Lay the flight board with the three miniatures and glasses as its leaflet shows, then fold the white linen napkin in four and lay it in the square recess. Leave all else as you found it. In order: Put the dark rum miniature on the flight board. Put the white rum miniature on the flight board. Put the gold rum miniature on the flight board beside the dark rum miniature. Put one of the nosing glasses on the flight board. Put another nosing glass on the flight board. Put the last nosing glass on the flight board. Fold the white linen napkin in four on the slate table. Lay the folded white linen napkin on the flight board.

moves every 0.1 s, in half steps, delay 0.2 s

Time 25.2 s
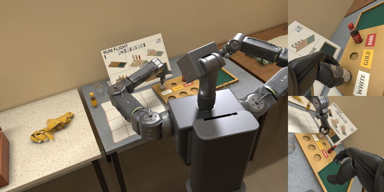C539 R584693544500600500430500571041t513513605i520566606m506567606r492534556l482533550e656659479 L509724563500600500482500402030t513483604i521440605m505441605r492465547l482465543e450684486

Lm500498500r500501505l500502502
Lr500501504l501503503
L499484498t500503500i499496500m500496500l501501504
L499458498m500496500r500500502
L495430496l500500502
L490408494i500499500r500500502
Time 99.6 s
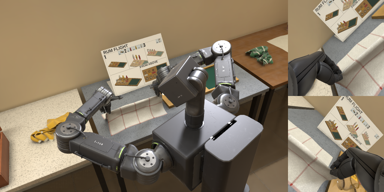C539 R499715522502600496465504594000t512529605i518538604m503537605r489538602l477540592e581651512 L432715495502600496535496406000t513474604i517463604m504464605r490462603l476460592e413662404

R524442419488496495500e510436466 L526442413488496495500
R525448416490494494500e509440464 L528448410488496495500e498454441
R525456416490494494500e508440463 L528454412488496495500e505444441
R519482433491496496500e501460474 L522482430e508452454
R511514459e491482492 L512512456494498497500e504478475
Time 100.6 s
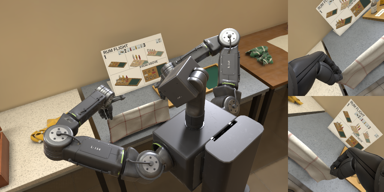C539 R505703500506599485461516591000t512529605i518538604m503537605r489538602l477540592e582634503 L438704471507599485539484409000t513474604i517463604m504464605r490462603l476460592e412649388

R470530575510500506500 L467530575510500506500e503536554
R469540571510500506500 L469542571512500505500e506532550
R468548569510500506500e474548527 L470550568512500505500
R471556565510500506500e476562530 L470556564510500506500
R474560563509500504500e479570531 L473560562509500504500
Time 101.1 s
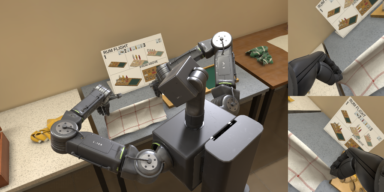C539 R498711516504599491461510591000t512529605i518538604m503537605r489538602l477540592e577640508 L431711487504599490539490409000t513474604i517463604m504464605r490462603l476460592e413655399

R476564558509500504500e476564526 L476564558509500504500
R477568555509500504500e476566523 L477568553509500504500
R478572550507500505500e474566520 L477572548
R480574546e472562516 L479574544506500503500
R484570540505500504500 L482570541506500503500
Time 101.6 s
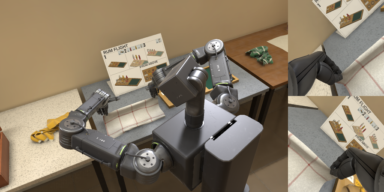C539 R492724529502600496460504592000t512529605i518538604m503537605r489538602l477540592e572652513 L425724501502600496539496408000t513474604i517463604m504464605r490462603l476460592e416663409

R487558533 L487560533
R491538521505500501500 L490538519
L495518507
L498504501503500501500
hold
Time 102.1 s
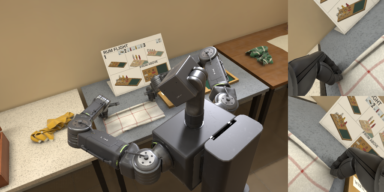C539 R489738538501600499460501592000t512529605i518538604m503537605r489538602l477540592e568662516 L422738510500600499539499408000t513474604i517463604m504464605r490462603l476460592e419672417

hold
hold
Rm501498499
Rt501508498i499500500m500503500r500505500l499504500 Lt500494498i500499500m499497500r499496500l499496500
Rt500499499i500512502m500511500r499511501l498511500 Lt500499499i501487503m499487501r499485502l499489501
Rt500493499i500517501m500515500r499519502l499518501 Lt500503500i500482502m500483501r500485500l500483500
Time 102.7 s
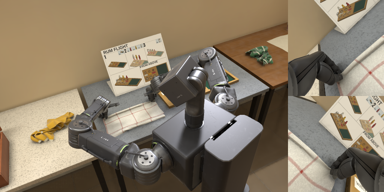C539 R489739539500600500461500592000t512529605i518538604m503538605r489538602l477540592e567663516 L421739510500600500539500408000t513474604i517463604m504463605r490462603l476460592e419672417

Rt500491500i500516501m500516501r500513500l500513500 Lt499505500i500481501m500487500r500487499l500487500
Ri500512499m500510500r501507499 Li500488499m500491500r501493499l501493499
Rt500497500i500505499r501503498l501503499 Li500494499l501496499
Lm500497500
R498498501r500502500 L501498502r500499500
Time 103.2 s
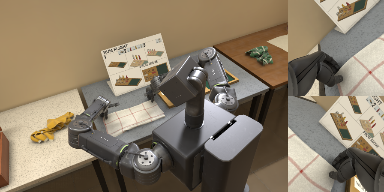C539 R489739539500600500460500592021t512522604i518557606m503556605r489555603l476557592e567663516 L421739510500600500539500408020t512478604i518444605m503445605r489444602l476444592e419672417

R491496517 L494496517l500499500
R483490535 L485490534
R483468538 L484466537
R485444530500498500500t500497500i500503500m500504500r500503500l500504500e495476496 L489444529501502502500t500503500i500497500m500496500r500496500l500496500
R488436511501486502500t500491500i500509500m500510500r500509500l500509500e506470494 L508436509503514501500t500509500i500491500m500491500r500491500l500490500
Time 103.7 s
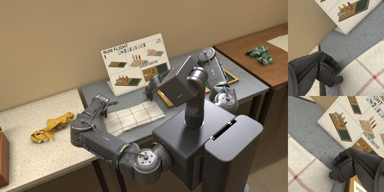C539 R487738542501600500461500592022t512522604i518557605m503556605r489557602l477558592e566663516 L420738514500600500539500408022t512479604i517443605m503443605r489443602l477442591e421673419

R487442498501474502500t500489500i500511500m500512500r500511500l501509500 L526444497503528501500t500511500i500489500m500489500r500489500l501490500
R488464491501462502500l501507500 L539466487502538499500
R484482488501456502500l500505500 L544482484500544500500l500496500
R482494489501454502500 L547494485500546500500e491502484
R484498488501452502500r500501500 L548496484502548499500m500499500
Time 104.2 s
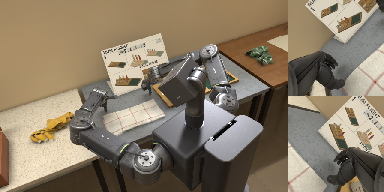C539 R484728544500600500446500584044t512512604i518568605m503568605r489568602l477569592e568658515 L423728515500600501524501403044t512489604i518432605m503432605r489432602l477431592e421670419

R484498488501452502500 L547496482502548499500
R484498488501452502500 L549498481501548497500
R484498488500454500500 L550498483501548497500
R483498487498454501500 L548498484501548497500
R483498487499452503500e492510502 L548496484502548499500
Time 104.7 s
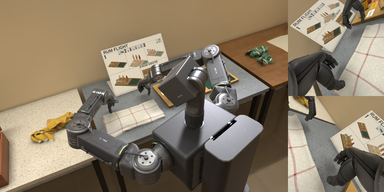C539 R480727542499600501420499560045t512510604i518568605m503569605r489569602l477571592e570659515 L433727512500600501488501401046t512490604i518432605m503431605r489431602l477429592e418671416

R483496487499452503500 L547498482502548499500
R484496488501452502500 L549496481502548499500
R484496488501452502500 L550498483500548500500
R483498487501452502500 L548496484500548500500
R483498487501452502500 L548498484500548500500e511516515
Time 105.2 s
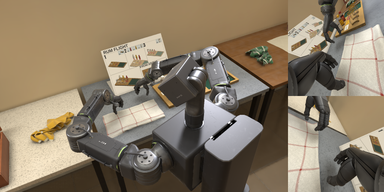C539 R476727540499600500404499529045t512510604i518568605m503569605r489569602l477571592e569662516 L444727509501600502454502411046t512490604i518432605m503431605r489431602l477429592e418676415

R483498487501452502500 L548498484501548497500e512512516
R479498484501452502500 L550496483501548497500
R464498474501452502500 L548498484502548499500
R445496465501452502500 L548498484502546499500
R422498453501454502500e406522490 L546500483500546500500
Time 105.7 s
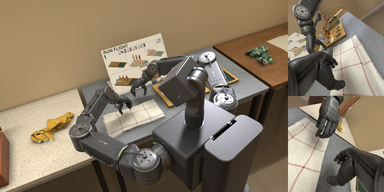C539 R472727538498600500400498494045t512510604i518568605m503569605r489569602l477571592e566669517 L454726505502600501426502433046t512490604i518432605m503431605r489431602l477429592e420678418

R410502444501456502500 L544504484500544500500
R424520452500468500500 L534522487499534498500
R450536466500480500500 L524540490499522498500
R478534483 L512536493500512500500
R492520491501496502500
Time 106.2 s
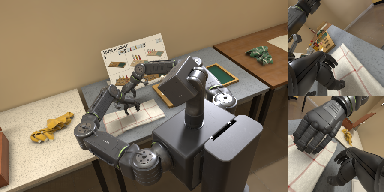C539 R456729529498600499407498464045t512510604i518568605m503569605r489569602l477571592e548674515 L463729502502600501409503458046t512490604i518432605m503431605r489431602l477429592e423682422

hold
hold
hold
hold
hold
R512498497500510500500 L493498492500490500500
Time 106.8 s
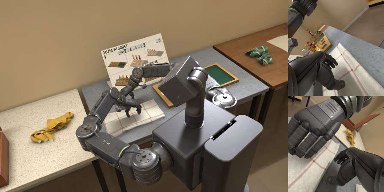C539 R454732528498600499408497461045t512510604i518568605m503569605r489569602l477571592e544677514 L464732502502600501408502462046t512490604i518432605m503431605r489431602l477429592e424685423

R522496499500520500500 L485496486502482499500
R536496498500530500500 L474494478502470499500
R542494496501538502500e556464513 L466492473502464499500e466486453
R548494495501542502500 L461492472502458499500
R551494496501544502500 L460492470502456499500
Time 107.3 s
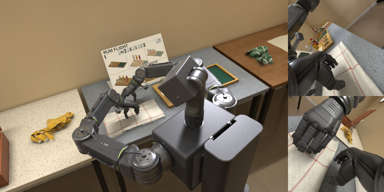C539 R458732528497600500404497473045t512510604i518568605m503569605r489569602l477571592e549676515 L461732500502600502413503451046t512490604i518432605m503431605r489431602l477429592e421684419

R551496496500544500500 L460494470500456500500
R551496496500544500500 L460492470500456500500
R550494494498544501500 L461492472500456500500
R550494490498544501500e540472497 L463492473502456499500
R548494486498544501500e540482497 L469492474502456499500e483474459
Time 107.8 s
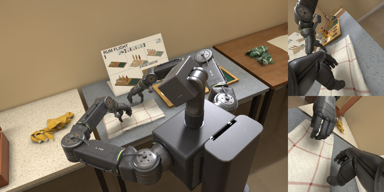C539 R468732527497600502400497505045t512510604i518568605m503569605r489569602l477571592e562665516 L452731494502600503433504426046t512490604i518432605m503431605r489431602l477429592e414680407

R546494483500546500500 L472492475502456499500e485472462
R544492477501546502500 L475492477502456499500
R542492473501546502500 L479492480500456500500
R540490470501546502500 L484494481500456500500
R538492466500546500500 L488494484500454500500
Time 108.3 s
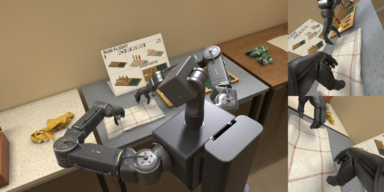C539 R478730524496600503408496538045t512510604i518568605m503569605r489569602l477571592e571661515 L445729489501600505461505408046t512490604i518432605m503431605r489431602l477429592e410675398

R537490465501546502500 L490494483502454499500
R538490462501544502500 L491492484502456499500
R537490460501544502500e496498500 L491492484502456499500
R537492460500544500500e489494502 L492492486500456500500
R537492460500546500500e479482500 L492492486502454499500
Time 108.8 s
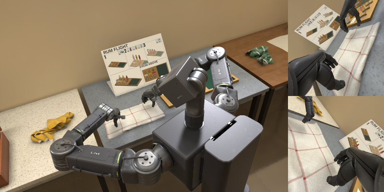C539 R486729517496600505425494566045t512510604i518568605m503569605r489569602l477571592e576662515 L442728486500600506493506400046t512490604i518432605m503431605r489431602l477429592e409673393

R537492460500546500500e474480499 L494492485502454499500
R537494460500544500500e468476497 L494496485502456499500
R536500463500542500500e460474495 L494502485501460502500
R527518471500532500500e457476497 L496520489500470500500
R517538481499520498500e455486498 L498538492500480500500
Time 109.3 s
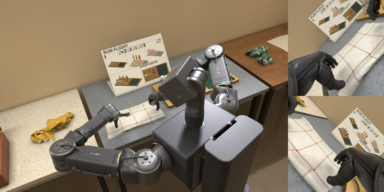C539 R494727509496600506451493587045t512510604i518568605m503569605r489569602l477571592e573660515 L440727483499600506526507404046t512490604i518432605m503431605r489431602l477429592e409673393

R508534491e469494499 L500534496
R504520495499504498500e484498500
hold
R503500498
L502500499
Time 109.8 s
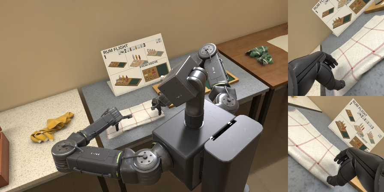C539 R497732506497600506462493592045t512510604i518568605m503569605r489569602l477571592e567657515 L439732482498600506537507408046t512490604i518432605m503431605r489431602l477429592e409676394

hold
hold
R501514502t500501500i500499500m500498500r500499500l500498500e490496499 L496514493t501499500r500501500l500501500
R501530506t500505500i500497500m500499500e480494498 L491528489i500501500m500502500
R500536507t500501500i500499500m500499500e476500498 L490534490l500501500
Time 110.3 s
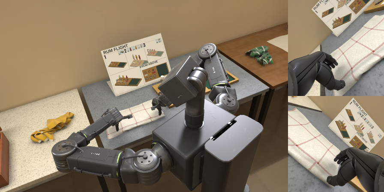C539 R497732506497600506462493592045t512510604i518568605m503569605r489569602l477571592e566657515 L439732483498600506537507407046t512490604i518432605m503431605r489431602l477429592e409677394

R500532504r500499500 L493532492
R501526502 L498528497
R502522499t500502500i500498500m500497500r500497500l500499500 L501524497t500497501i500503500m500503500r500503500l500503500
R502514496i500498500m500499500r500494500l500495500 L502516496t500496500i500502500m500501500r500506500l500506500
R503508494t501508500i500496500m500499500l500495500 L503506494t500492500i500504500m500502500l500506500
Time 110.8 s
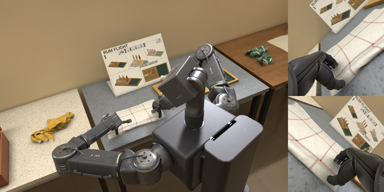C539 R497739507497600506462493592043t512512604i518567605m503568605r489568602l477569592e563657515 L438739481498600506537506407043t513489604i517432605m503433605r489432602l477431592e409680393

R503506494503500501500t500504501i500496500m500496500l500498500 L502508492501500502500t500496500i500504500m500504500l500503500
R503506494t500502500i500499500m500499500r500497500l500497500 L503506494i500502500m500502500r500504500l500503500
R503506494t501506500i500496500m500497500r500496500l500496500 L503506494t500494500i500504500m500503500r500504500l500504500
R503506494503500501500t501503500i500496500m500496500r500495500 L502506492503498501500t500494499m500502499r500504500l500504500
R505506493i500495500l500496500 L502506492t501492499i500505499m500503499l500503500
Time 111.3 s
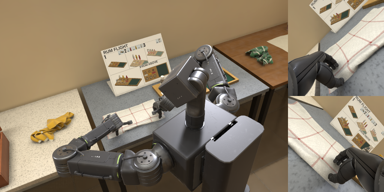C539 R497740506497600507462493592033t512518604i518563605m503564605r489561602l477564592e562658515 L438740480497600507537507407033t513483604i517437605m503437605r489440603l477437592e409681392

R503506494503500501500t500502501i500496500m500495500 L502506492504500502500t501492498i500505499m500504499r500503500l500503500
R502506496503500501500m500495500 Lt500494499
R503502498t501500501m500499500r500497500l500496500 L502502496t500496500i500503500m500503500r500503500l500503500
R503488501t501505499i500495499m500498500r500495500l500495500 L502486499t499505502i500499501m500500501r500499500l500499500
R503472501t501499500i500499500m501500500r500498500l500498500 L502468499i500498501m500499501r500502500l500502500
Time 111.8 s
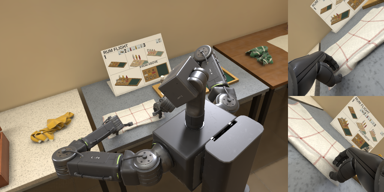C539 R498740504497600508462492592021t512523604i518557605m503557605r489557602l477559592e562659515 L439740479497600508537509408017t513473602i517444604m503442604r489444602l476442592e409682391

R502458499t501504499i500498499m500498499r500497500l500497500e510470494 L502454499t500500501i500501500m500501500r500503500l500503500e498472497
R502454496t500497501i500502500m500499500r500503500l500503500e506458490 L502452496t501492498i500505499m500503499e499470498
R502466496e501464490 L501464497t500501500i500501500m500502500r500498500l501498500
Ri500502501 L502482499
R500494500
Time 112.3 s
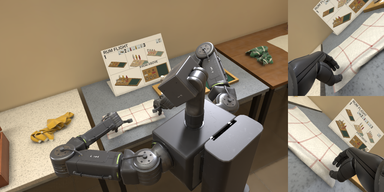C539 R498734504496600508462491592018t513524604i518555605m503556605r489554602l476556592e564655514 L439734478496600508537509408014t513472603i517446604m503444605r489447603l476446592e408678390

Lt500502501
hold
hold
R499502503497500499500t500495500i500505500m500505500r500506500l500506500 L499502503499500498500t500507500i500493500m500494500r500493500l500493500
R497508506t500489500i500511500m500511500r500510500l501511500 L496508509496500498500t500512500i500488500m500488500r500490500l500488500
R496514509495500499500t500487500i500512500m500513500r500511500l501511500 L495512515t500513500i500488500m500488500r500490500l500487500
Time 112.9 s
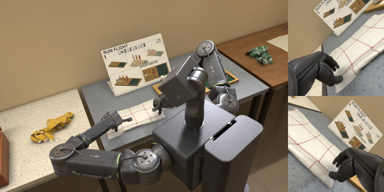C539 R498732505497600508462491592021t513522605i518556605m503556605r489556602l476558592e564652514 L439732479496600508537509408020t513477604i517444605m503444605r489444603l477442592e408677390

R497516511495500499500m500509500r500509500l501507499 L495514515495500499500i500492500r500492499
R498518508496500498500l500504499 L494516510t500504500
R500518504 L497518506497500499500
R500520500i500501500 L499522503
R501522497 L500522500
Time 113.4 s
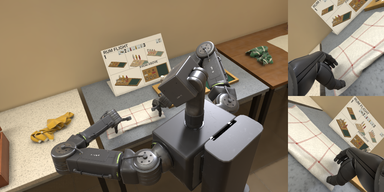C539 R497735507498600505462495592047t512509605i518569606m503569605r489569602l477570592e564653514 L437735481498600505537506407047t513491604i518431605m503431605r489431602l477428592e409678393

R502522499 L502522499
R502520499t500503500i500498500m500498500r500498500l500498500 L502522499t500497500i500502500m500502500r500502500l500502500
R502514496t500505500m500499500r500494500l500494500 L502516496t500494500m500501500l500503500
R503508494t500503500m500498500r500498500l500497500 L501508495t500497500i500502500m500502500l500501500
Rm500499500r500495500l500495500 L500508493m500501500r500505500l500505500
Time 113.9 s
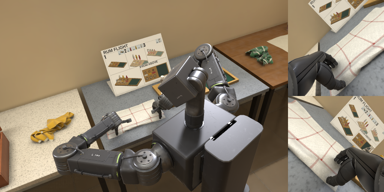C539 R497740507498600505462495592048t512509605i518569606m503569605r489570602l477571591e562657515 L437740482498600505537505407047t513491604i518431605m503431605r489431602l477428592e409680394

R502508496t501506500i500496500m500498500r500496500 L501508495t501494500i500503500m500502500r500506500l500506500
Rt501500500i500499500m500499500r500498500l500499500 Lt501500500i500501500m500501500r500503500l500503500
Rt501504500i500497500m500499500r500497500l500498500 Lt500495500i500503500m500502500r500503500l500503500
Rt501500500i500499500m500498500r500502500l500502500 Lt501491499i500505499m500503499r500502500l500502500
Rt501503500i500497500m500499500r500497500l500497500 Lt501490499i500506500r500503500l500503500
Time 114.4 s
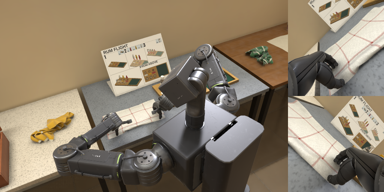C539 R497740505498600504462495592040t512514604i518565606m503567605r489563603l477565591e562657515 L438740481498600504537505407040t512486604i517434605m503433605r489437602l477435592e409681393

Rt501500501i500500499m500498500r500502500l500502500 Lt500501500i500499500m500501500r500497500l500497500
Ri500501500 Lt500506501i500497501
Ri500501500 Lt500508502
R503506501500500500500 L501504497497500499500t500509501i500499500
R503506501495500499500 L503504494494500497500t500509502
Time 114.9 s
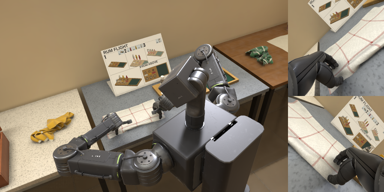C539 R497740505498600504462495592038t512514604i518564605m503565605r489564603l477565591e562657515 L438740481498600505537505407032t513481603i517436605m503436605r489436602l477435592e409681393

R502506499494500497500t501502500i500499500r500496500l500496500 L502506492494500497500t500501501i500502500r500504500l500504500
R501506497t501507499i500496500m500498500r500494500l500494500 L504506491t500494500i500504500m500501500r500506500l500506500
R501506495t500505500i500495500m500495500r500496500l500496500 L504506491t501490498i500505499m500502499
R503506494i500498500m500499500r500497500l500497500 L504506491t501489498i500506499m500503500l500503500
Rt501507499i500496499m500498500r500498500l500498500 Li500505499m500503500r500502500l500502500
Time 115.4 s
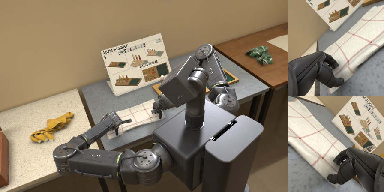C539 R498740505500600501462499593036t512515604i518564605m503564605r489561603l477563591e563657515 L438740480500600501537501407033t512482605i517437605m503436605r489438602l477437592e409680394

R504504495t501510498i500494499m500497499r500497500l500497500 Li500504500r500502500l500502500
Re495498499 Lt500497499i500504500m500503500r500503500l500503500
R502504499t501507499r500497500l500497500 Lt500499500e501492506
Rt500503500i500497500m500498500r500497500l500497500 L501504497497500499500t500502500i500501500r500502500l500502500
Rt500499500i500499500l500497500 Lt499503501r500502500l500502500
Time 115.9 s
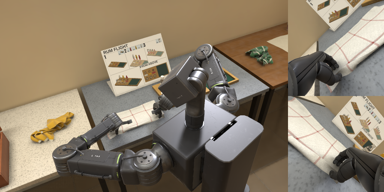C539 R498740504500600501462499593019t513526603i518557605m503559604r489557603l477559591e562657515 L438740479500600502538502407017t513471602i517442605m503440604r489443602l477441592e409680393

Rt499497501m500499501r500498500 Lt499504502
Rr500498500l500498500 Li500499501m500499501
Rt499497502i500500501 Lt500503501
Rt500497501 L501504497i500500501m500500501r500501500l500501500
Rr500499500l500499500 Lt500502500r500502500l500502500
Rm500499500r500498500l500498500
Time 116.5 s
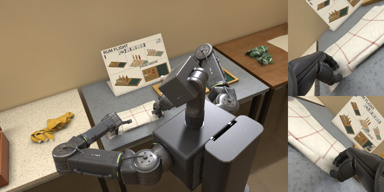C539 R498740505500600501462499593016t513527603i518556605m503557605r489553603l477554591e562656515 L439740479500600501537501407019t513474604i517443605m503441605r489446602l477444592e409679393

R502502499 L501502497
R501480497 L501480497
R499456498500498500500 L501456497500504500500
R488446503500486500500t500496501i500502500m500502501r500504500l500504501 L504446500500516500500t500503501i500498500m500498500r500497501l500497500
R476454507500470500500t500490501i500508500m500508501r500512500l500510501 L508458502500530500500t500509501i500493500m500494500r500489501l500490500
R465472511500460500500t500487500i500512500m500512500r500517500l501514501e523494500 L509476504500540500500t500513501i500490500m500491500r500487500l499485500
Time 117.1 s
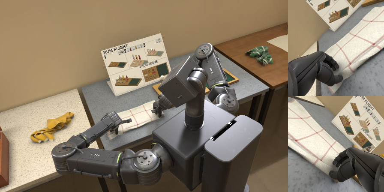C539 R498738505500600501462499592019t513525604i518556605m503556605r489551602l476552591e563655514 L438738479500600501537501407021t513476604i517443606m503441605r489448602l477446592e409678393

R460484514500454500500t500489500l501513500e527520507 L507490505500546500500t500512500i500491500m500492500r500490500l500487500
R458490515500452500500i500506500r500508499l500509499e527534510 L507494505500548500500r500492500
R459492517501452502500l500505499e520524507 L509496504502548499500
R461492516499454503500r500501500 L512496505502548499500t500501500
R458492515499454503500e504510502 L509496504502548499500
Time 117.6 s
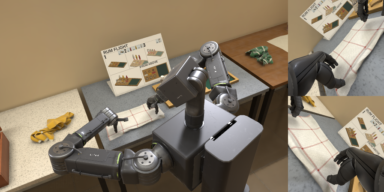C539 R490731507500600501438500579044t513511605i518568605m503568605r489568602l477569592e569655514 L440732480500600501510501400044t513489605i517432606m503432605r489434602l476430592e408674390

R458492515501452502500e502516503 L507496505500548500500
R458492515501452502500 L508496507500548500500
R458492515501452502500 L510498506500548500500
R458492515499454503500e482504501 L510498506502548499500
R458492515498454501500e480510502 L509496504502548499500
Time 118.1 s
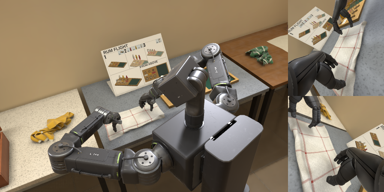C539 R481730511500600501415499552046t513510605i518568605m503568605r489569602l477571592e570657515 L442732481500600501474501403046t513490605i517432606m503431605r489431603l477429592e408672390

R460494514500454500500 L509496504502548499500
R458492515501452502500 L509498504500548500500
R458492515501452502500 L512496505500548500500
R458490515499452503500 L516496507502548499500
R458490515499452503500 L524494514502548499500
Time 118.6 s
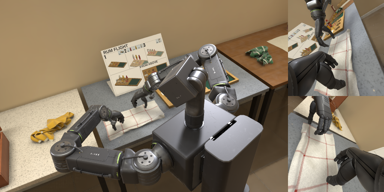C539 R472729514500600500402500520046t513510605i518568605m503568605r489569602l477571592e565658515 L443731482501600501442501418046t513490605i517432606m503431605r489431603l477429592e409675394

R460492514501452502500 L542490529500546500500e522510566
R460494514501454502500 L566484545500546500500e532504583
R460496514501454502500 L586480561500544500500e545502601
R461500513501456502500 L596484567500540500500e555504607
R470518508501464502500 L582504557502528499500e549508585
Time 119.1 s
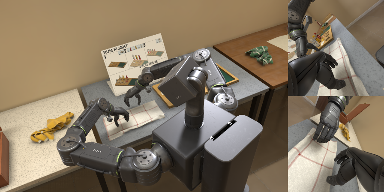C539 R463727518500600500401500485046t513510605i518568605m503568605r489569602l477571592e558664516 L450730487501600500418501443046t513490605i517432606m503431605r489431603l477429592e413678404

R480536505501476502500 L556526537503518501500e538520557
R491536501 L530530515e521522527
Le510514513
R501506497500498500500
L501500497500500500500
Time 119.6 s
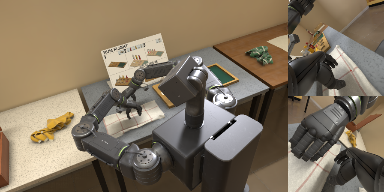C539 R457731521499600499407499462046t513510605i518569605m503568605r489569602l477571592e549673515 L465731498501600500408501461046t513490605i517432606m503431605r489431603l477429592e422681420

hold
hold
R502514492 L502514492
R504528486 L505528485
R504534486 L504536484
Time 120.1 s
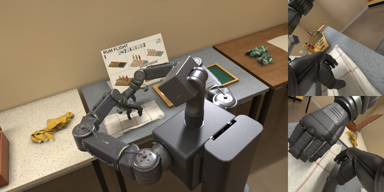C539 R457732521499600499408499461046t513510605i518569605m503568605r489569602l477571592e549674515 L465732498501600500408501462046t513490605i517432606m503431605r489431603l477429592e422681420

R503532489 L502532487
R502530492 L502528492
R501524495 L501524495
R502516496 L501516497
hold
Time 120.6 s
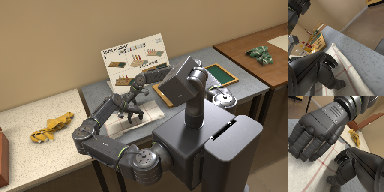C539 R457739519499600499408499461046t513510605i518569605m503568605r489569602l477571592e549677515 L466739495501600500408501462046t513490605i517432606m503431605r489431603l477429592e421685419

hold
Rt500503500i500497500m500497500r500497500l500498500 Lt500497500i500503500m500503500r500503500l500501500
Rt501505500i500495500m500495500r500495500l500495500 Lt500495500i500505500m500505500r500505500l500504500
Rr500495500 Lm500505500
Ri500495500m500495500r500495500l500496500 Li500505500m500505500r500505500l500503500
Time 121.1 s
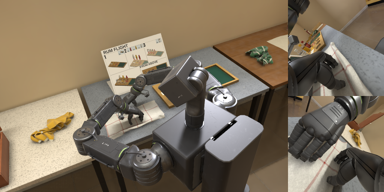C539 R457740518499600500408499461045t512510604i518568605m503568605r489568602l477570592e548678515 L466740495501600500408501462045t512490605i517432606m503432605r489431603l477430592e422686419

Rt500505500i500495500m500495500r500495500l500496500 L502506499t501495500i500506500m500505500r500506500l500503500
Ri500495500m500495500r500495500l500496500 Li500506500m500505500r500506500l500503500
Rt500505500i500495500m500495500r500494500l500495500 Lt501495500i500506500m500505500r500506500l500503500
Rt500505500i500494500m500495500r500494500l500495500 Lt500495500i500506500m500505500r500506500l500503500
Ri500494500m500495500r500494500l500495500 Lt500494500i500507500m500505500r500506500l500504500
